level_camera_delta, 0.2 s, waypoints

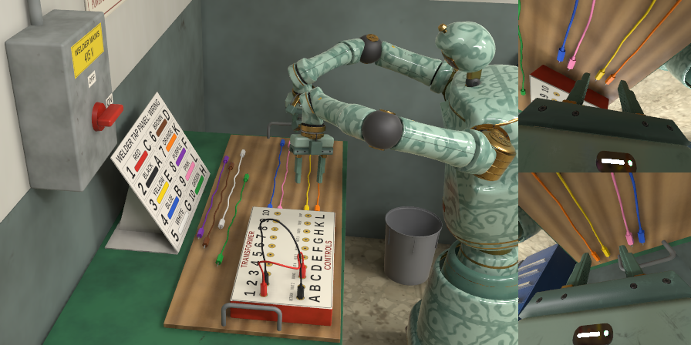R 159 895 1930, 11 97 22, -95 4 31, 52. L 146 898 1611, -5 97 -23, 97 10 22, 52. Base. Camera 993, 0 48 88, 100 -1 0

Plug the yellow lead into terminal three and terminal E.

R510514513516491498500 L497513493486513495500 B500499500
